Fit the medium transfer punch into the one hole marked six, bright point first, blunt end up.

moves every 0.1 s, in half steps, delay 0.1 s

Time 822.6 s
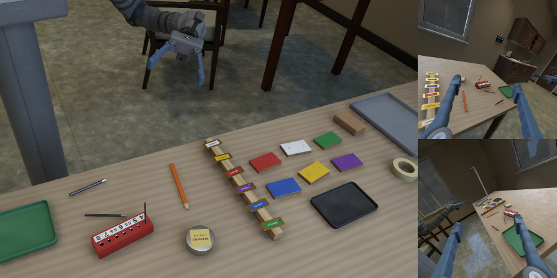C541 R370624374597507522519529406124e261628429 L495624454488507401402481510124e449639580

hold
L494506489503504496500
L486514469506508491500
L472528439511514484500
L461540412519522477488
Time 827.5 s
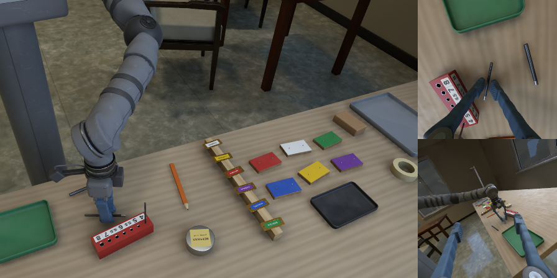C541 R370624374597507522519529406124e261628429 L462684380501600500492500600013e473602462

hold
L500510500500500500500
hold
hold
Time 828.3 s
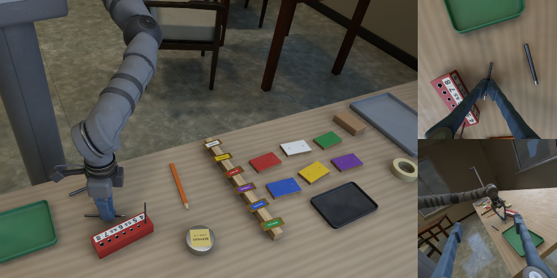C541 R370624374597507522519529406124e261628429 L462684380500600500492500600000e473602461

L500510502
L501510504500502500500
L513510515500508500500e511512515
L526510530500516500500
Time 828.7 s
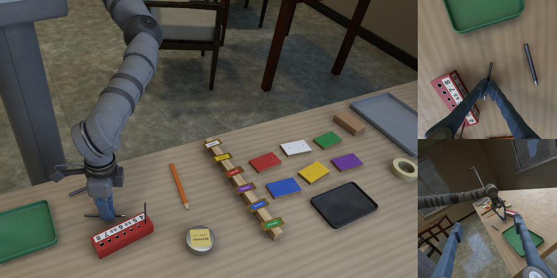C541 R370624374597507522519529406124e261628429 L462684380500600499493501600000e473602462

L542510554502526500500
L551510572502536500500
L547510587502544500500
L539510598502548500500
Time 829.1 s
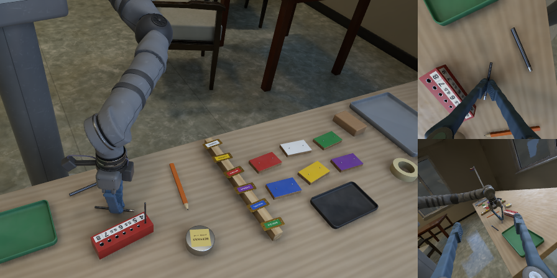C541 R370624374597507522519529406124e261628429 L467684387500600499507501600000e479603467

L523510605502550500500
L510510608504552501500
L495510611504552499500e554498585
L484510609504554499500e547498579
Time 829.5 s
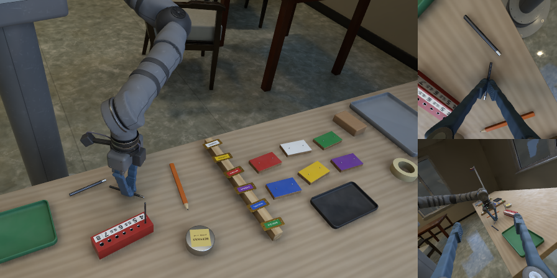C541 R370624374597507522519529406124e261628429 L471684401500600498532502595000e490602480

L474510607504552501500e540498574
L467510599504550501500e533496566
L466510587504544501500
L469510573504538501500
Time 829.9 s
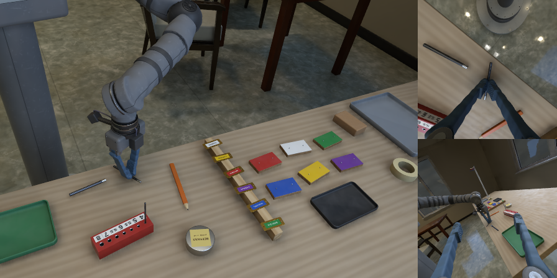C541 R370624374597507522519529406124e261628429 L468684416501600498556501583000e497601492

L475510554504528501500
L482510537
L489510522502510500500
hold
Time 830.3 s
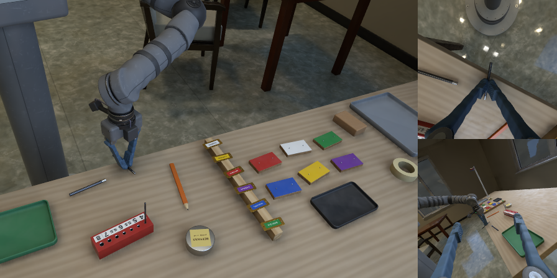C541 R370624374597507522519529406124e261628429 L464684424501600499567500574000e500600497

hold
hold
hold
L499508506502500500510
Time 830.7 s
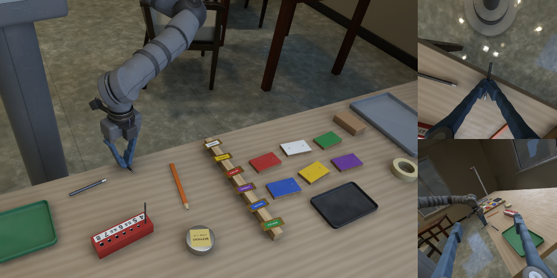C541 R370624374597507522519529406124e261628429 L464684424501600499568500573000e500600498

hold
hold
hold
hold
